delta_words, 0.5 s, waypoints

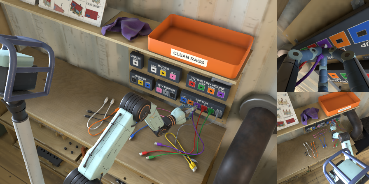R 304 1158 1056, 82 4 57, -22 -90 38, 5, tips 0 -11 145, 5 3 143, -13 8 146. Base. Camera 1298, 0 70 72, 100 0 0

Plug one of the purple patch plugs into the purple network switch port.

R down 1 away 4 tipaway 3 ccw 1 close 5t500510495i493496496m517489489 B500500500
